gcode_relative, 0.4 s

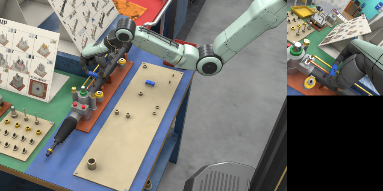R 745 137 1049, 3 1 -100, 100 -6 3, 19, tips 20 29 148, 20 81 150, 8 54 76, -14 52 67. Camera 276 1249 2034, 16 -72 -68, -96 -26 5

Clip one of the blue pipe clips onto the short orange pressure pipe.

G91 G1 X-0.5 Y0.3 Z-6.3 A0.0 B0.0 C0.0 S4.7
